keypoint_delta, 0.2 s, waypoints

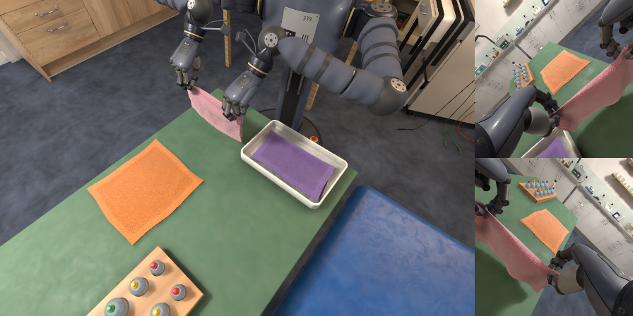R -154 525 645, -1 100 -1, -54 -2 -84, 3, tips 16 41 122, 23 60 124, 6 58 124, -10 43 56, -22 42 51. L -6 524 514, -2 100 -1, 77 2 64, 4, tips 15 -42 122, 23 -61 125, 6 -60 124, -10 -43 56, -22 -42 51. Base. Camera 679, 0 83 56, 100 0 0

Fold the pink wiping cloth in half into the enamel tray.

R533479495496499497501500505t500508497i500497499m500496498r499500501l500500500 L535478497496501496503501502t501495498i499505498m500505498r500500500l501501501
